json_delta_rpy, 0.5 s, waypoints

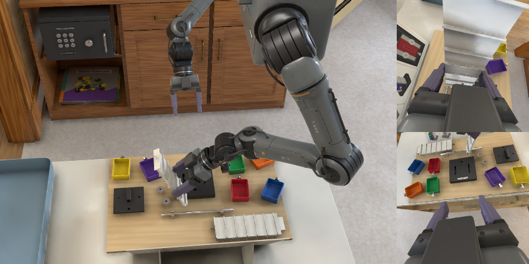R 243 -131 156, -5 71 -71, 100 7 0, 74. L 303 164 140, 72 0 -69, 0 -100 0, 80. Base. Camera 352 1223 1449, -8 -69 -72, -100 9 1

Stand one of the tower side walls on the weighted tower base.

{"right": {"position": {"x": 0.0, "y": 0.0, "z": 0.4}, "rotation": {"roll": 0.3, "pitch": 0.0, "yaw": -0.3}}, "left": {"position": {"x": -31.6, "y": -75.6, "z": 7.7}, "rotation": {"roll": 0.3, "pitch": -20.6, "yaw": 0.0}, "grip": 0.74}, "base": {"forward": -0.2, "left": 0.4, "turn_left": 0.0}}
